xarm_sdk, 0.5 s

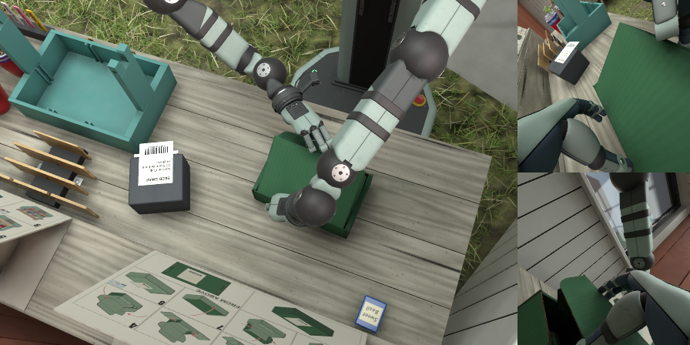R 473 27 129, 49 59 -64, 41 50 76, 81, tips 17 -25 96, 18 71 107, 3 67 106, -8 33 56. L 593 9 77, -17 25 -95, -8 96 27, 70, tips 13 2 105, 20 -81 105, 6 -80 105, -8 -33 55. Base. Camera 880 149 1111, -30 -22 -93, -36 93 -10
right.set_servo_cartesian([473.4, 27.3, 129.5, 130.1, 0.0, 140.4])
right.set_gripper_position(850)
right.move_thumb(16.6, -25.3, 96.3)
right.move_index(18.4, 70.9, 106.7)
right.move_middle(3.1, 66.7, 106.3)
right.move_ring(-8.4, 33.1, 55.8)
left.set_servo_cartesian([593.3, 9.0, 77.2, 164.4, -8.0, -173.2])
left.set_gripper_position(737)
left.move_thumb(12.7, 2.1, 104.8)
left.move_index(19.8, -80.7, 104.9)
left.move_middle(5.6, -80.2, 105.4)
left.move_ring(-8.2, -33.4, 55.4)
base.move(0.0, 0.0, 0.0)

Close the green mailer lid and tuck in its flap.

right.set_servo_cartesian([474.8, 25.9, 128.1, 130.3, 0.2, 140.4])
right.set_gripper_position(840)
right.move_thumb(5.2, -26.6, 94.1)
right.move_index(17.6, 67.8, 106.7)
right.move_middle(3.2, 64.6, 106.0)
right.move_ring(-8.4, 33.5, 56.3)
left.set_servo_cartesian([596.1, 9.4, 90.8, 167.1, -8.2, -174.7])
left.set_gripper_position(730)
left.move_thumb(12.8, 2.1, 104.8)
left.move_index(21.5, -79.2, 105.9)
left.move_middle(5.6, -80.3, 105.4)
left.move_ring(-8.2, -33.3, 55.3)
base.move(-0.1, 0.0, 0.0)
